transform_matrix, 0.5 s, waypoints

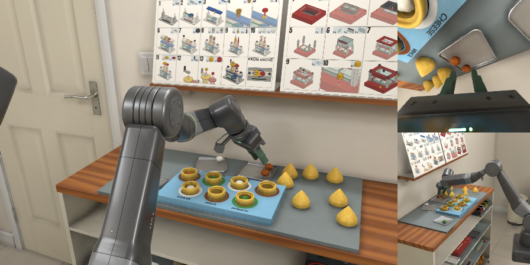R 760 -225 892, 37 -43 -82, 73 68 -3, 34. Base. Camera -307 -278 1385, 91 22 -35, 22 -98 -4
matrix: -0.572 0.731 0.372 0.760 0.590 0.681 -0.433 -0.225 -0.570 -0.029 -0.821 0.892; gripper: 0.034
base: 0.000 0.000 0.000

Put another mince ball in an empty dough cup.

matrix: -0.470 0.788 0.397 0.786 0.604 0.615 -0.506 -0.242 -0.643 0.001 -0.766 0.869
